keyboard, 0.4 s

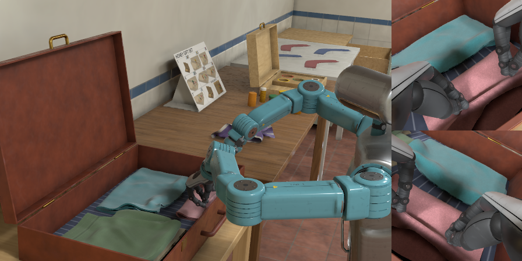R 108 785 1697, 8 93 -36, -94 19 29, 0, tips 14 45 124, 22 49 125, 4 46 125. L 75 787 1595, 30 93 22, 89 -19 -41, 0, tips 13 -50 122, 21 -46 124, 3 -49 124. Base. Camera 830, 2 33 94, 100 -6 0

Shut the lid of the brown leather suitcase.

R> r5 thumb -5 -33 18 index 2 24 12 middle -1 14 6 L> r5
